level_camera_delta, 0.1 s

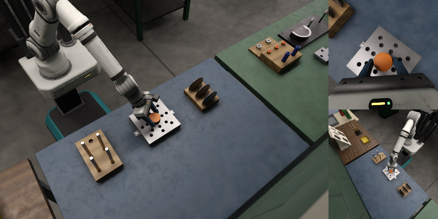R -23 911 533, 45 89 -9, -20 0 -98, 59. Base. Camera 960, 2 84 54, 100 -2 0

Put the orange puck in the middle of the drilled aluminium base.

R500500500500500500505 B500500500
